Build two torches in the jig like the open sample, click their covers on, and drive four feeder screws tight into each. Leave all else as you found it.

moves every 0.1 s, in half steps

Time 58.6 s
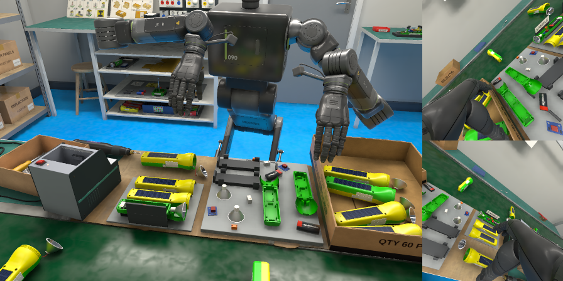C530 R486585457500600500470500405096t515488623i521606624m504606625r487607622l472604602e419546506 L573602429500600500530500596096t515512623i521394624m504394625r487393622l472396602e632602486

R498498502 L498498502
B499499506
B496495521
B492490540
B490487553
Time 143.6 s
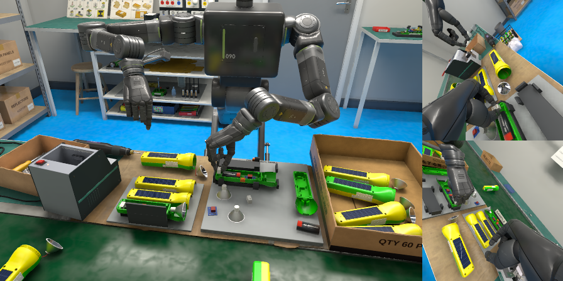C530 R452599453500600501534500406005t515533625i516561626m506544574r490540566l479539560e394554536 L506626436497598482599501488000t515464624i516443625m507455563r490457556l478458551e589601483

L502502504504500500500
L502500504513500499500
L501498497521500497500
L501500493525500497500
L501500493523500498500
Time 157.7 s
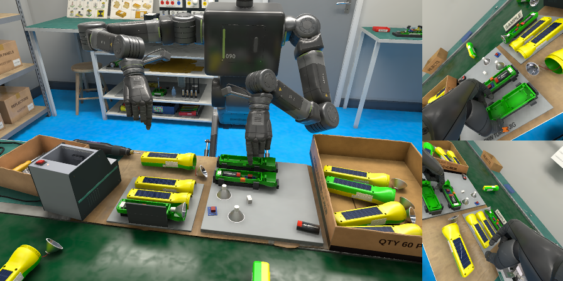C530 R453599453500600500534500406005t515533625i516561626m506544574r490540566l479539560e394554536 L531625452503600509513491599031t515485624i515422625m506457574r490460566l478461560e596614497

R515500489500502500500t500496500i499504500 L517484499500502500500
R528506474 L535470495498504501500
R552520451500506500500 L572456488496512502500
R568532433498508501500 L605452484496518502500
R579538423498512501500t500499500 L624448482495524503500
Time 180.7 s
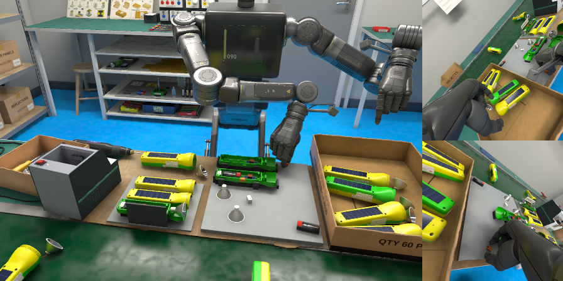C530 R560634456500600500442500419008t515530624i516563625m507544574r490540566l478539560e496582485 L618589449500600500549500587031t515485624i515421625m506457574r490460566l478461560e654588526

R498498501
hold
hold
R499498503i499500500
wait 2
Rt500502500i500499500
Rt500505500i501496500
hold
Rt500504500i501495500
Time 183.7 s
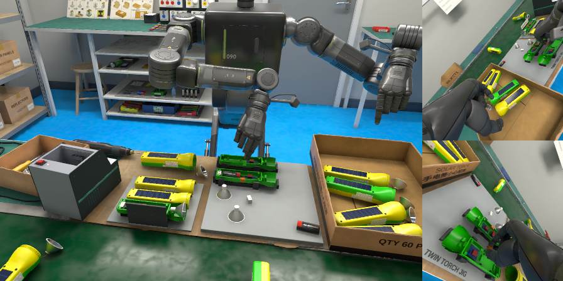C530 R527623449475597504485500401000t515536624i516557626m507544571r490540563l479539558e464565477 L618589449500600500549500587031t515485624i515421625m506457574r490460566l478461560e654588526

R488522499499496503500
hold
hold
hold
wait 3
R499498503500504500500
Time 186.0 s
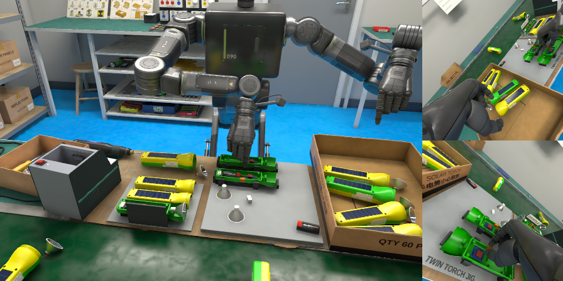C530 R526628448500600499480499402000t515537624i516557626m507544571r490540563l479539558e452572481 L618589449500600500549500587031t515485624i515421625m506457574r490460566l478461560e654588526

Rt501502499i500498499l500500499
Rt500501500i500499500l500500499
Rt500499500i500501500l500500501
Ri500501500l500500501
Rt500497500i500502500
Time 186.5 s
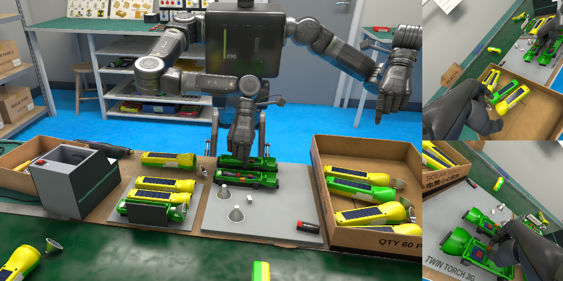C530 R526628448500600499480499402000t515536624i516559626m507544571r490540563l479539558e452572481 L618589449500600500549500587031t515485624i515421625m506457574r490460566l478461560e654588526

Rt500496500i500503500
hold
Rt500496501
R499498503t500496501
R499492503t500496501
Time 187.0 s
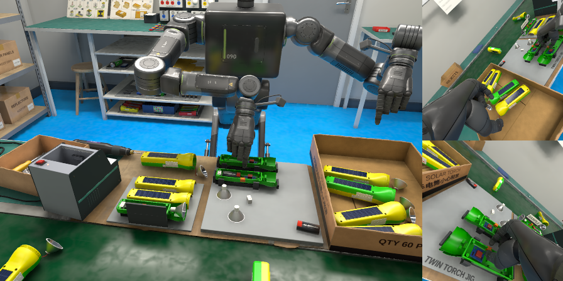C530 R526628448500600499480499402003t515534624i516561626m507544571r490540563l479539558e452572481 L618589449500600500549500587031t515485624i515421625m506457574r490460566l478461560e654588526

R499482503t500496501
R498470501t500499500m500500501r500500501
R498464501t500501500m500500502r500500502l500500501
R499474503
Rm500500502r500500502l500500501
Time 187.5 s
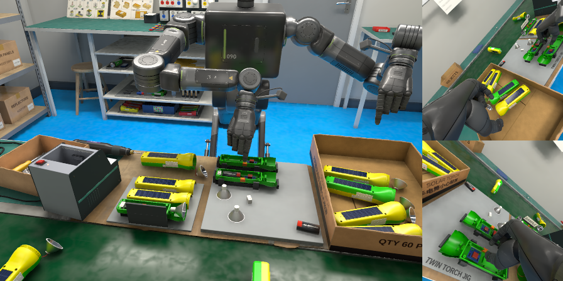C530 R526623448500600499480499402006t515532625i516561626m507544573r490540565l478539559e452570481 L618589449500600500549500587031t515485624i515421625m506457574r490460566l478461560e654588526

Rt500501500i500499500
R498498501
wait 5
R486486502l501500501 L487498491t500495500i500505500
R469476504500496500500 L473500475499498498500
R435468506499490498500e429472518 L448514451498496496500t500495500i500505500
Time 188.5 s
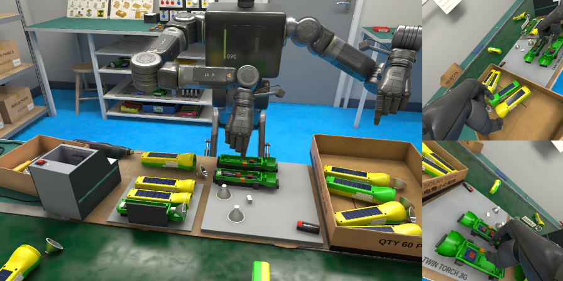C530 R523620449500600499481499402005t515533625i516561626m507544574r490540566l479539560e449569481 L616589447500600500549500587026t515482624i515425626m506457574r490460566l478461560e653587523

R405468509500484500500e397466535 L429530429497494493500t500496500i500505500
R387466509500478500500e380466554 L414540416495494494500t500496500i500505500
R387464509502474499500e377466568 L414540415494494492500t500496500
R388464511502472499500e382468582 L414544415493492490500t500498500i500503500
R390464510500470500500e389468594 L416542416493490490500t500493498i500508498m500500499r500500499l500500498
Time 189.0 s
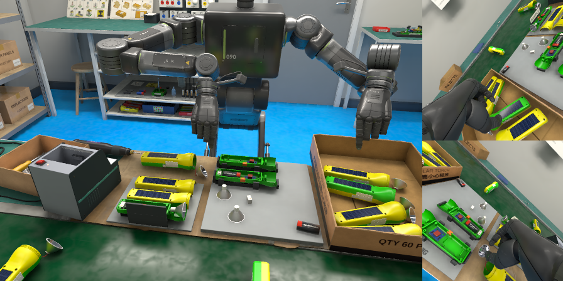C530 R497612450500600500500500400005t515533625i516561626m507544574r490540566l479539560e419560496 L596599426507600497544499590017t515477624i516431626m506457574r490460566l478461560e640592504

R392466509500470500500e399472605 L417542417493490490500t500499500i500502500m500500501r500500501l501500500
R387466509500470500500e409472613 L416544416493490490500i500498500r500500501
R387466509500472500500e425472613 L415544414493490490500l500500501
R390466510500474500500 L415544414495490489500i499498500
R398468508500478500500 L417544417495492489500
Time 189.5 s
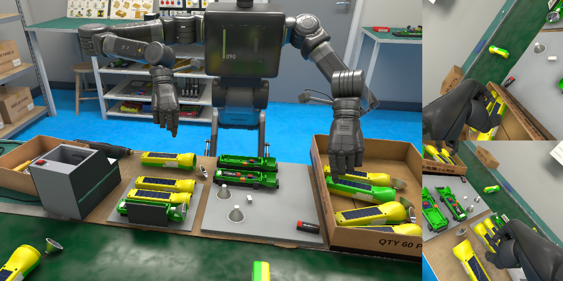C530 R469604452501600500525499403005t515533625i516561626m507544574r490540566l479539560e398553523 L576611404517598494536499593016t515475624i515432625m506457575r490460567l479461560e618595487

R409470508500482500500 L420548418494492492500
R428476507500488500500 L428554428495494494500
R452484505501492502500 L443558440495496494500
R475490503501496502500 L465558463
R492494502 L486550484497498499500
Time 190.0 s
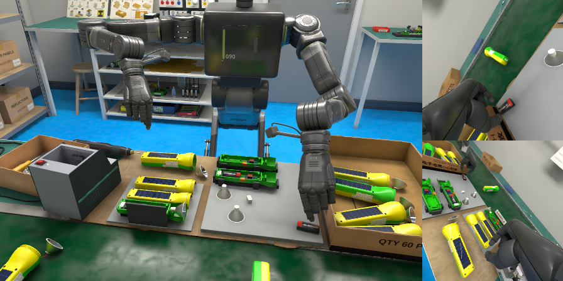C530 R452599453501600500535500406005t515533625i516561626m507544574r490540566l479539560e393552537 L559624388523597492532500595016t515476624i515431625m506457575r490460567l478461560e598593479

L501530497
L503512501
hold
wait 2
L501498502
hold
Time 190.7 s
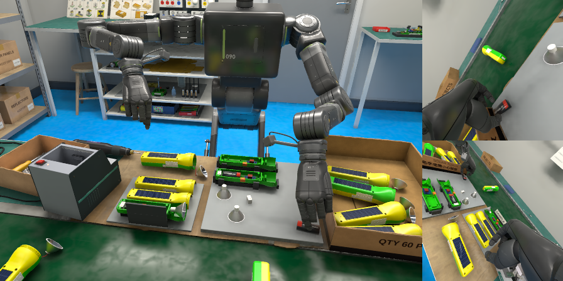C530 R452599453501600500535500406005t515533625i516561626m507544574r490540566l479539560e393552537 L559628387523597492532500595016t515476624i515431625m506457575r490460567l478461560e597594479

R505498502 L503498501
hold
R505498502
hold
hold
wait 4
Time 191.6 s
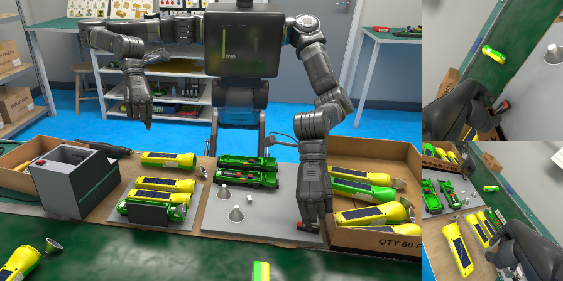C530 R453599453501600500535500406005t515533625i516561626m507544574r490540566l479539560e393552537 L559628387523597492532500595016t515476624i515431625m506457575r490460567l478461560e597594479

L502510504
L502522504503498501500
L502524504
L501516502500500500500
L503508501
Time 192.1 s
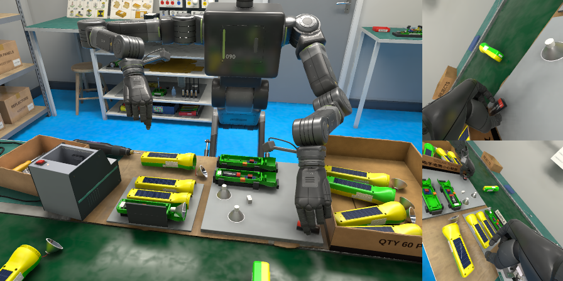C530 R452599453501600500535500406005t515533625i516561626m507544574r490540566l479539560e393552537 L559633387523597493531500595016t515476624i515431625m506457575r490460567l478461560e596596480

hold
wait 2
Lt500494500i500504500
L500498500
Lt500495500i500505500
Lt500496500i500505500
